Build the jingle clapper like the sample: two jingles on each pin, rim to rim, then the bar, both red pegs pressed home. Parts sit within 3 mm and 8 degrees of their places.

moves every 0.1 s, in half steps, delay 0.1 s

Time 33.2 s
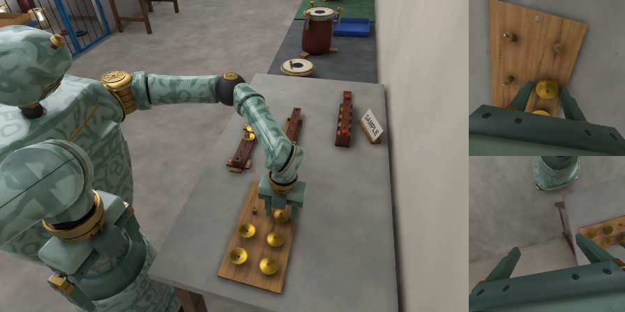C542 R444614311499600501538500593110e392570262 L521673376500600500595500468055e491611442

hold
hold
hold
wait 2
L498470501500500500490
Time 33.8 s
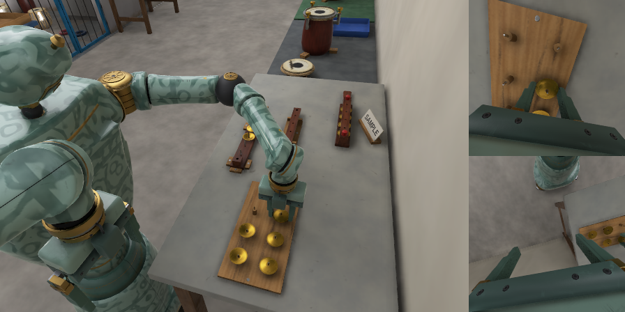C542 R444614311499600501538500593110e392570262 L521673376500600500595500468043e491612442

L498444507
L494438531
L486450557
L482466583
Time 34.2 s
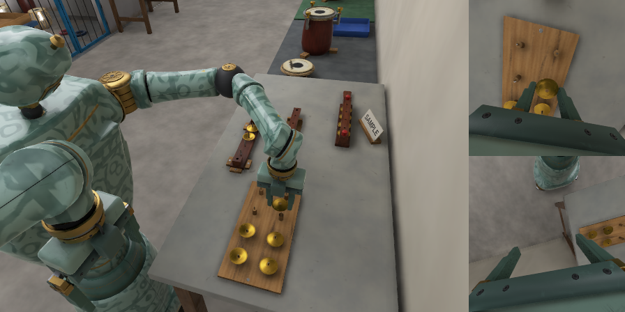C542 R444614310499600501538500593110e392570262 L520663380500600500595500468043e491607445

L477480597
L477490603e470488595
L475496604
L475498604
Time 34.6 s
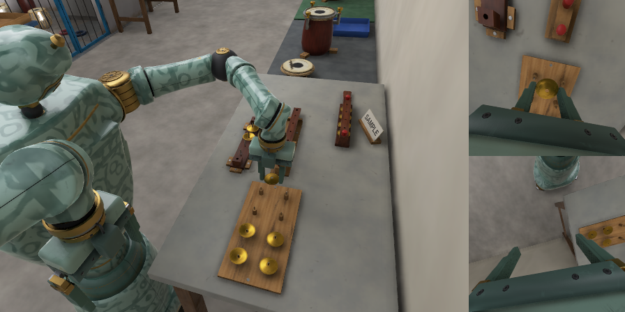C542 R444614311499600501538500593110e392570262 L516659401501600499595499468043e486603464

L476500605
L476500605
L475500604
L475500604
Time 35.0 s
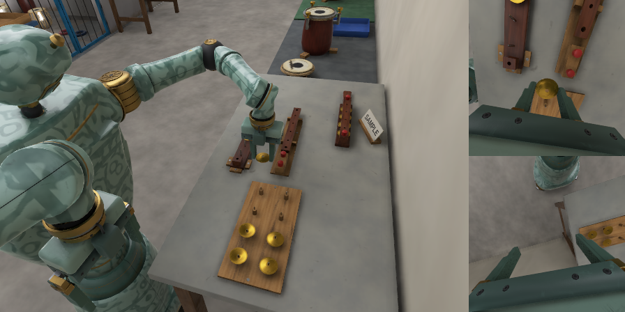C542 R444614311499600501538500593110e392570262 L511659423500600499595499468043e476604484

L476502605
L477502603
L477502603
L475508601
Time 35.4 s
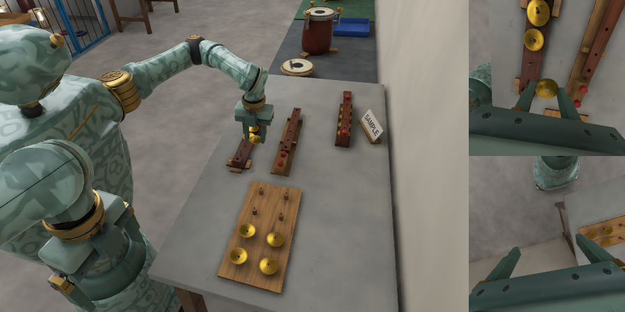C542 R444614311499600501538500593110e392570262 L506660445500600499595499468043e461605499

L477514597
L483524575
L489530550
L494526525
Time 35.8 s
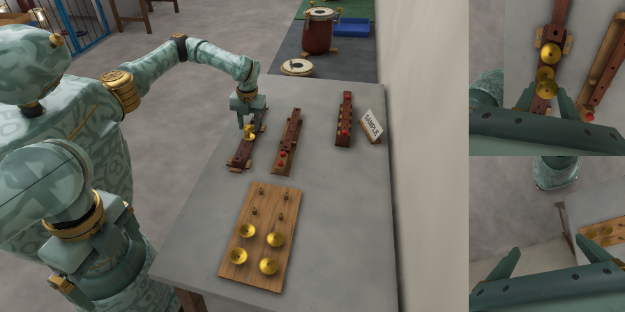C542 R444614311499600501538500593110e392570262 L502664463500600499595500468043e447606509

L499514508
hold
L499500498
hold
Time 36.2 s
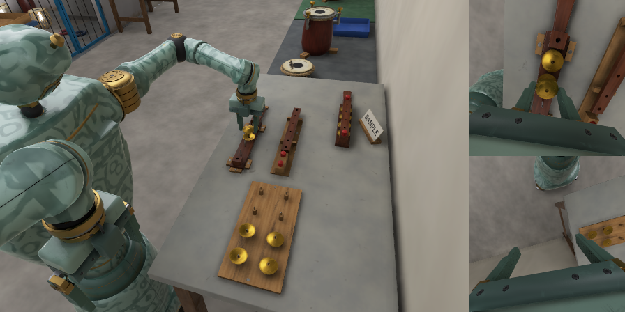C542 R444614311499600501538500593110e392570262 L502667465500600500595500468043e445607510

hold
hold
L500504500
L500510500
L500516500
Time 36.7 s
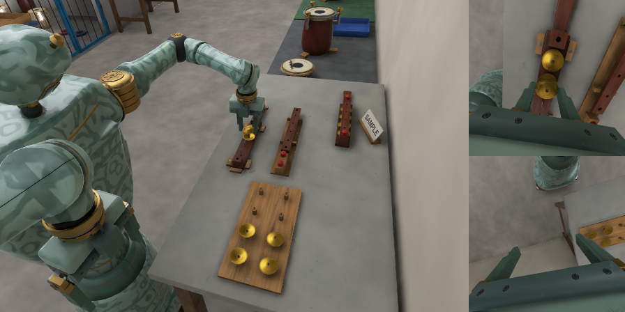C542 R444614311499600501538500593110e392570262 L502668465500600500595500468043e445607510

L499518498
L499522498
L500524500
L500516500
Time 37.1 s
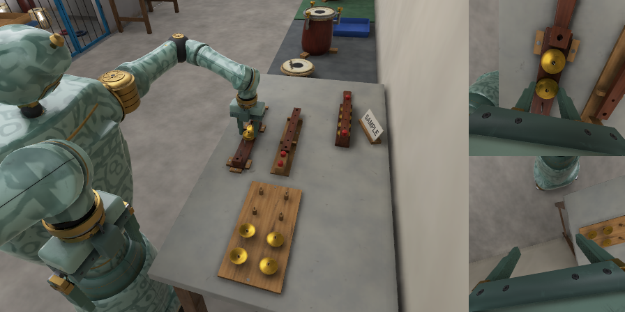C542 R444614311499600501538500593110e392570262 L502672465500600500595500468043e445607509

L500508500500500500512
hold
hold
hold
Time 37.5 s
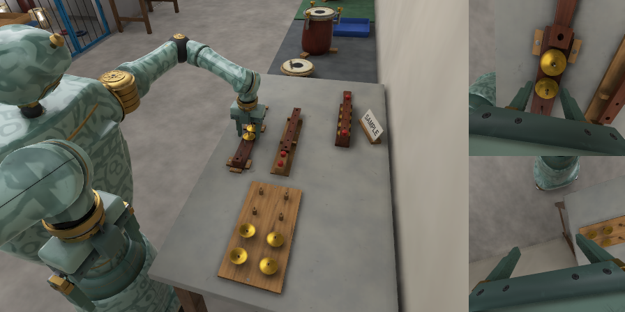C542 R444614311499600501538500593110e392570262 L502674465500600500595500468055e446607509

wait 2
L497482500
L498462497
L499446476
L499442450
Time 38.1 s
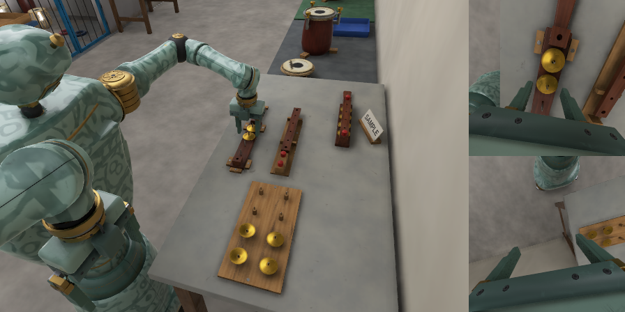C542 R444614311499600501538500593110e392570262 L502669464500600500595500468055e445607509

L497454426
L497470406
L495484397500500500500e567492459
L495492394
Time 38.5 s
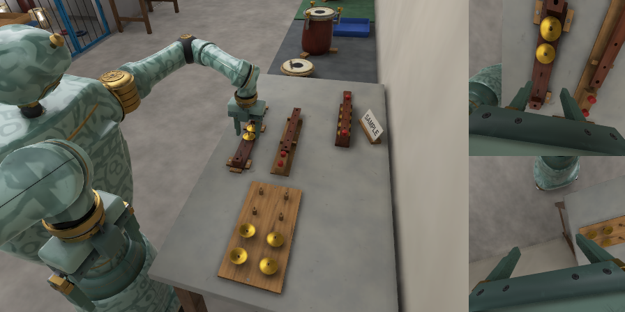C542 R444614311499600500538500593110e392570262 L501660447500600500595500468055e454606505

L495496394
L494500393
L495500394
L495500394
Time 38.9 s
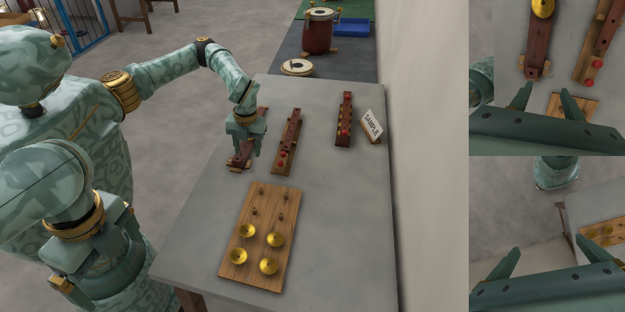C542 R444614311499600500538500593110e392570262 L500660424500600501595500468055e469604492

L492500394
L494498395
L495498394
L495500394
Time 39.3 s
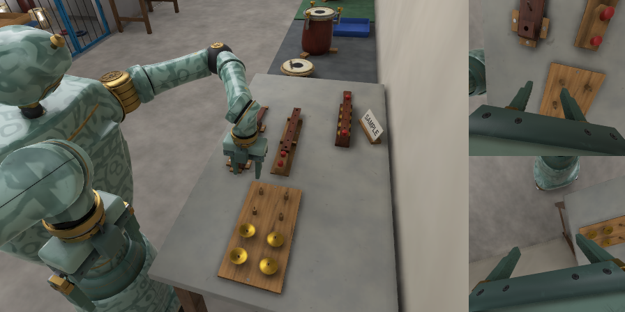C542 R444614311499600500538500593110e392570262 L499659401500600501595501468055e482603474

L495502394
L496504396
L495512397
L496524401
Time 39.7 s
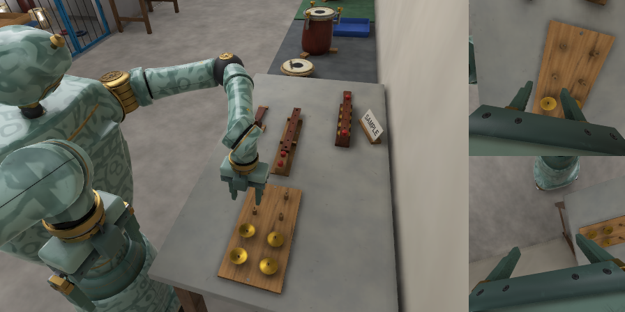C542 R444614311499600500538500593110e392570262 L498660378499600501595501468055e489602453

L497536426
L498542456
L499536483
L502526496
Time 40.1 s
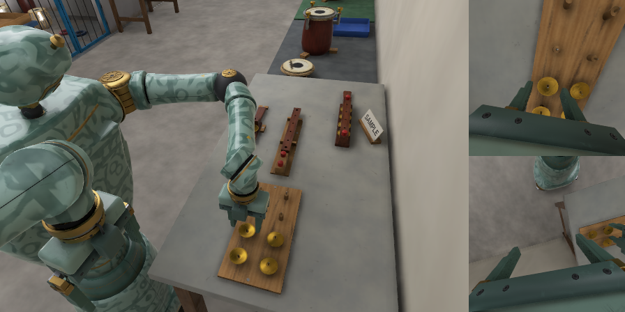C542 R444614311499600501538500593110e392570262 L497668364499600501595501468055e491606437

L501516502
L500508500499500498500
hold
hold
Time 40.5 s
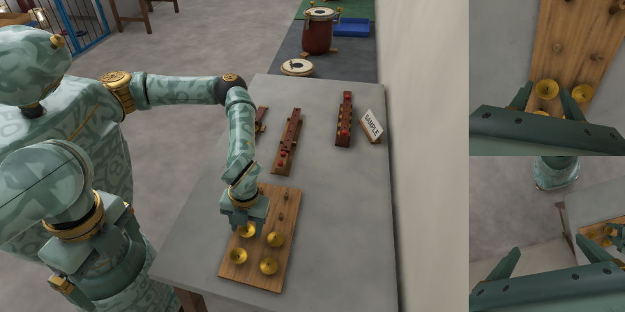C542 R444614311499600501538500593110e392570262 L497671364500600500595500468055e491609436

hold
L500500503500500500481
hold
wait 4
L500472500500500500490
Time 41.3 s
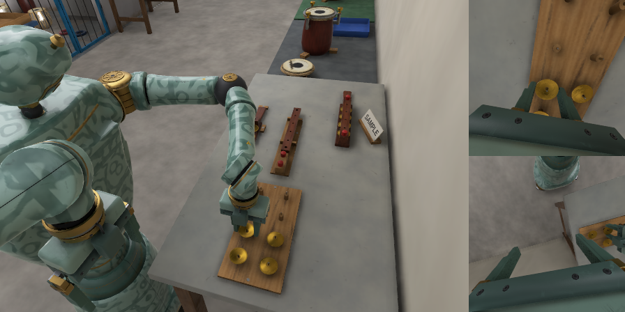C542 R444614311499600501538500593110e392570262 L497671364500600500595500468043e491609436

L499448506
L499444537
L499456572
L499472598
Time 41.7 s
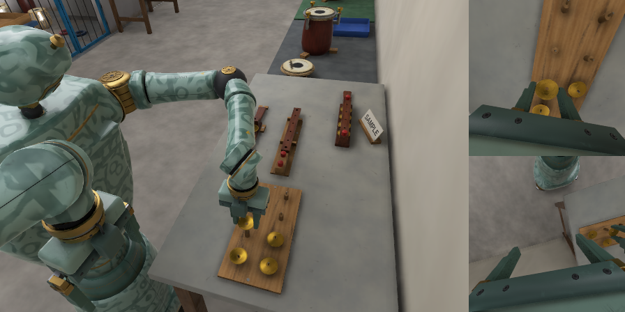C542 R444614310499600501538500593110e392570262 L497663367501600500595500468043e491604440

L499486611
L499494615
L499498615
L499498615
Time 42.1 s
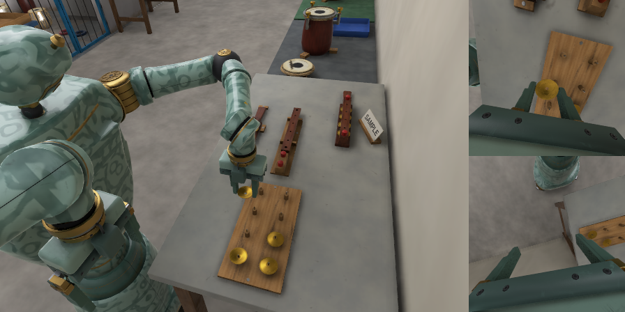C542 R444614311499600501538500593110e392570262 L498659390501600499595499468043e487602462

L499500615
L498500616
L498500616
L499500615
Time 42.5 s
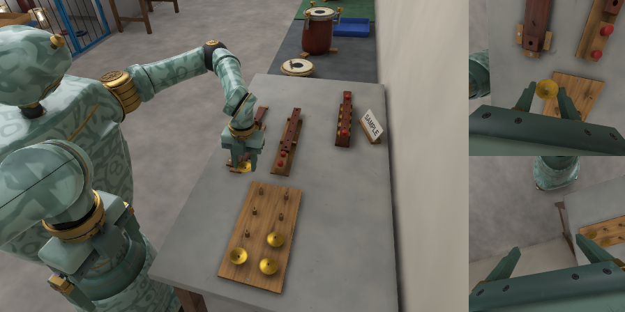C542 R444614311499600501538500593110e392570262 L498659414501600499595499468043e476604484

L499502615
L499504615
L499508611
L499516592
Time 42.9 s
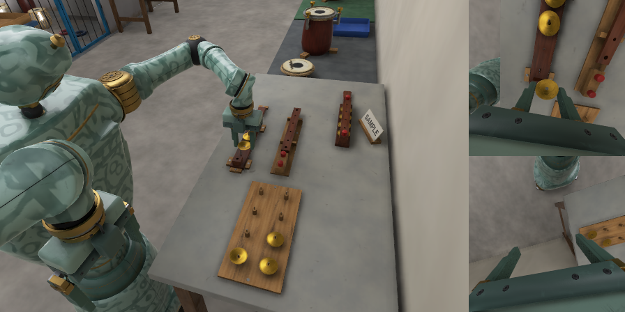C542 R444614311499600501538500593110e392570262 L498660439500600499595499468043e460606501

L499522567
L500520536
L499514511
L498506501
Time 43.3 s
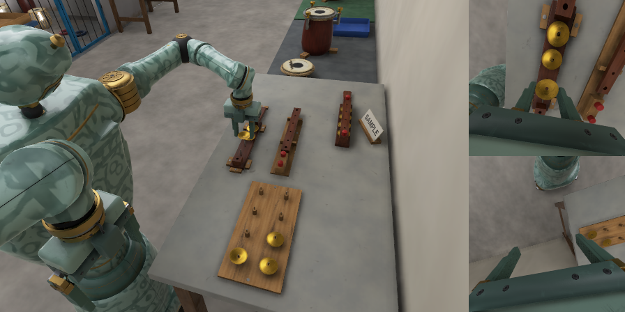C542 R444614311499600501538500593110e392570262 L498664453500600499595500468043e449607507

hold
L500500500
hold
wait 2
L499504498
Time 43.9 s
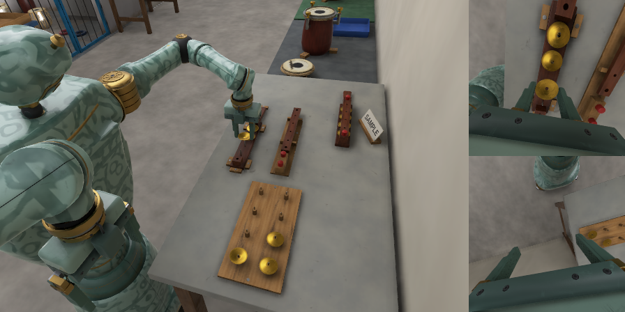C542 R444614311499600501538500593110e392570262 L498665454500600500595500468043e449607507

L500508497
L500514497
L500516500
L498520501
